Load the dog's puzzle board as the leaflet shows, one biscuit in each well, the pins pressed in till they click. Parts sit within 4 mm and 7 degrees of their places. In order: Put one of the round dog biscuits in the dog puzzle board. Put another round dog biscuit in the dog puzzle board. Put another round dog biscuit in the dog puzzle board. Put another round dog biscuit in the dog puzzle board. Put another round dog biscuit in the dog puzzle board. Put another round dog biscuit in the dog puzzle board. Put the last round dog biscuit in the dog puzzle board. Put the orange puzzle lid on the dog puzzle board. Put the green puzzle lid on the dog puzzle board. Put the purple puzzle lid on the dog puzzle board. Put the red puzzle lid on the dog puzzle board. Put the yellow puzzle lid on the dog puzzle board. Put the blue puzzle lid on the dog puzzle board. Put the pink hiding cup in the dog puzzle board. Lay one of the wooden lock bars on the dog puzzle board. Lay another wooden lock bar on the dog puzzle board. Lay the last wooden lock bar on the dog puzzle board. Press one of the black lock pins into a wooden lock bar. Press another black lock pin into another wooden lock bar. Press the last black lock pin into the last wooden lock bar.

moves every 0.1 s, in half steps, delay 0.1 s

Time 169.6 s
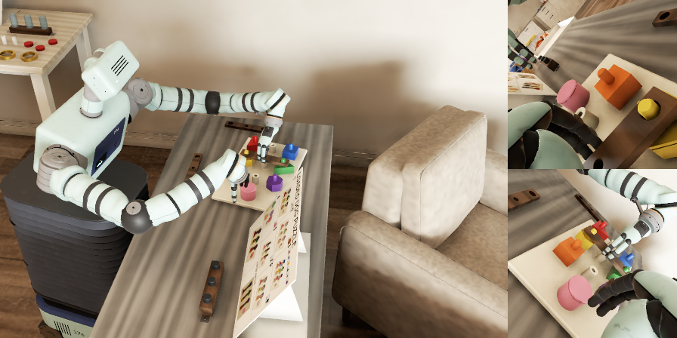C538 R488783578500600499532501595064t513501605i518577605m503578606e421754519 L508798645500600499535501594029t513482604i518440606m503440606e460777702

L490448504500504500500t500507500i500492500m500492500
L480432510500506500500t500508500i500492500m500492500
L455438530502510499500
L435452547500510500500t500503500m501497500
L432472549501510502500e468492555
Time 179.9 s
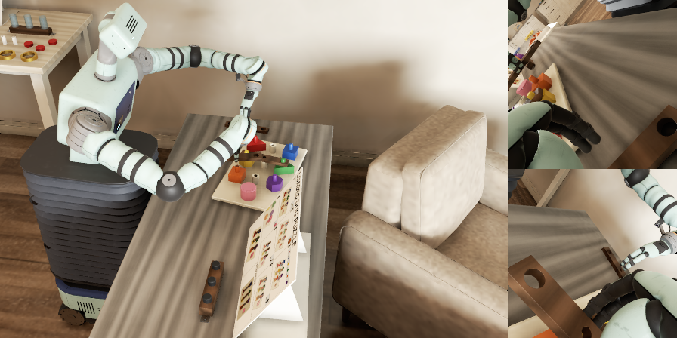C538 R490787627499600500505500600025t513521604i518558605m503558605e437760558 L492803712500600500529500596046t513490605i518432606m504431606e437763767

R561508474501548497500
R548512480501538497500
R531514486499528498500
R514514492499518498500
R505510497499510498500
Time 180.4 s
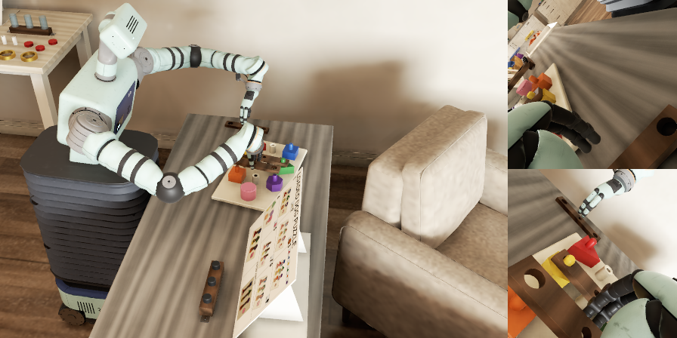C538 R500791623499600500533500594025t513521604i518558605m503558605e437762559 L492803711500600500529500596046t513490605i518432606m504431606e437763767

hold
hold
hold
hold
R496506498502498496500 L497514499t500496500i500503500m500503500
R496514498504498495500 L497528499500498500500t500495500m500502500
